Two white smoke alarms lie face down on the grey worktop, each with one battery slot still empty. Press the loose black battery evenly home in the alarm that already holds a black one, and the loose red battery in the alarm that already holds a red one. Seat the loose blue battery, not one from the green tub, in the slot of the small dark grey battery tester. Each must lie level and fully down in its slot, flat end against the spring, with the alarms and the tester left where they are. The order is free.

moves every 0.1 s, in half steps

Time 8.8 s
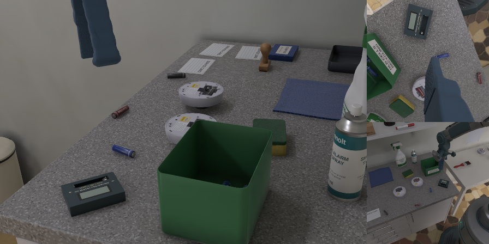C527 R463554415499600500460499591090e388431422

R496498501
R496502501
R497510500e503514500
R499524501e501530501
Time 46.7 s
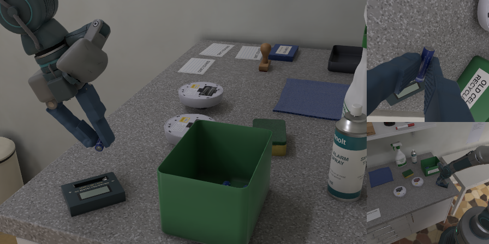C527 R463594418537593498592463487011e376464424

R485498464518560504500
R485502464518560513500
R485504467515558521500
R486506472510554530500
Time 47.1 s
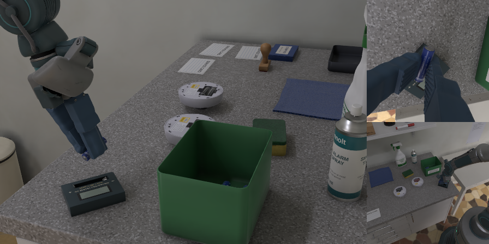C527 R460595409526597495575477439011e378464422

R485508476504552535500
R485510479500546534500
R487510481498540530500
R489508489496530521500
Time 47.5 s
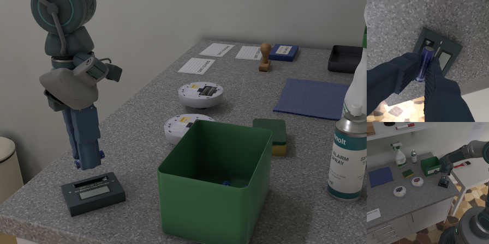C527 R458597404499600492553494415011e389469420

R492506494496520513500
R494502497497510503500
hold
R496498501500500500500
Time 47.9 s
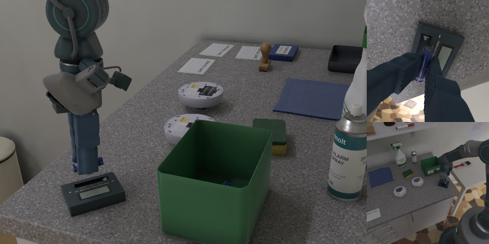C527 R457598403493599490545494411011e392470420

hold
hold
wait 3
R497496503
hold
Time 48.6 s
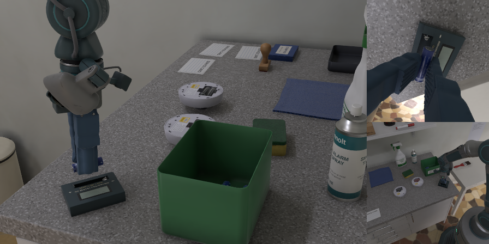C527 R457598403493599490545495411011e392470420

hold
hold
R499504501
R497512503
R496516504500502500500
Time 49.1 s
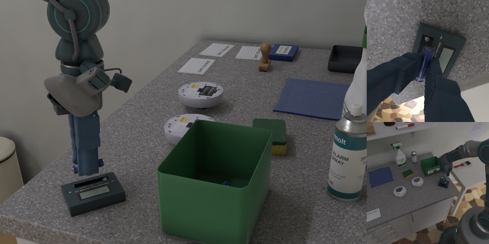C527 R457600404493599490545495411011e393471420

R496516504
R497514503
R497512500501500499500
R497510500
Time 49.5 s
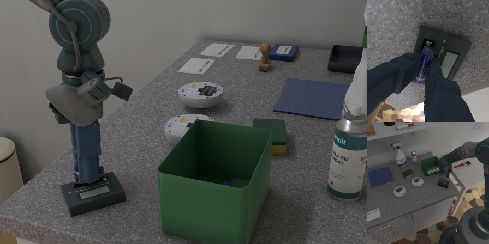C527 R457603404493599491544495410011e395472419

R497506500
R497502503
R497500503500500500510
R497500500500500500503
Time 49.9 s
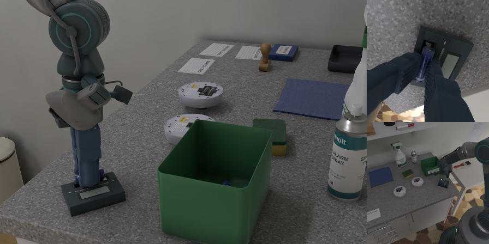C527 R457605404493599491544495410011e396472419

R497498500
R497490500
R497480503499500499500
R500476511501500493500
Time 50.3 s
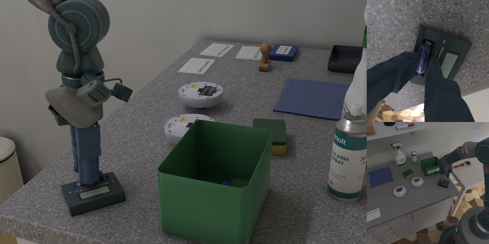C527 R457603404493599491544495410014e395471419

R503480517504500490500
R505488520506500489500
R507494521506502489500
R503496514
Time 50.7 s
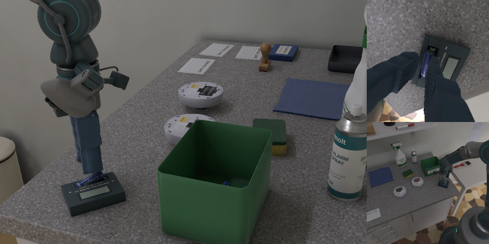C527 R458601408501600495543495410014e391469420

R497498506501500496500
hold
hold
hold
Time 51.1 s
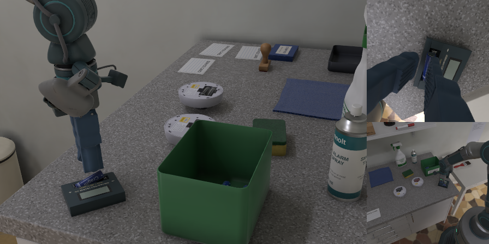C527 R458601409503600495543495410014e390469421

R497500503
R496506504
R497508503
R497508500
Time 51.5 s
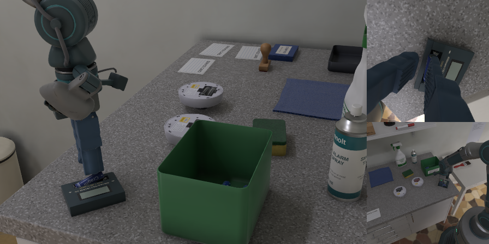C527 R458602409503600495543495410014e391469421

R497508497
R496510496
R494512494
R493516496500500503500
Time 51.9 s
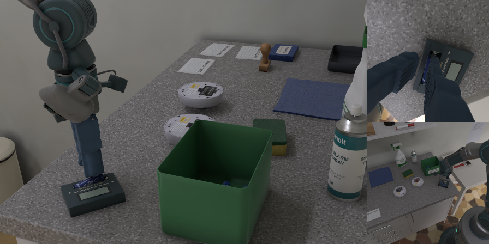C527 R458603408504600495543494410014e391470420

R493518499
R494518500
R497506503
R497504506
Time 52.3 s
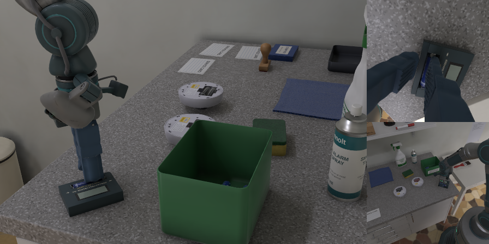C527 R458605408502600495543495410014e393471420

R499504507
hold
hold
hold
